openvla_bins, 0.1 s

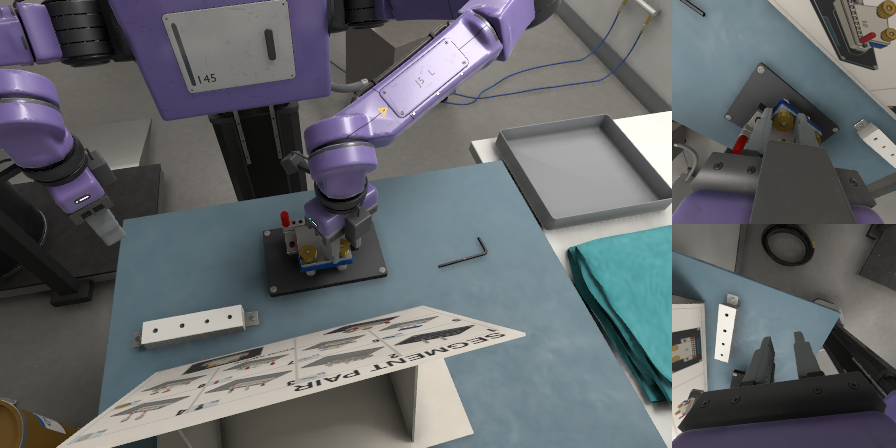R -333 3 613, 2 58 81, -65 -61 45, 30. L 10 34 664, 2 58 81, -77 53 -36, 33. Base. Camera 1537, -2 -58 -81

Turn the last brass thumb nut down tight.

128 128 128 128 128 128 81 128 128 128 128 131 132 1 128 128 128
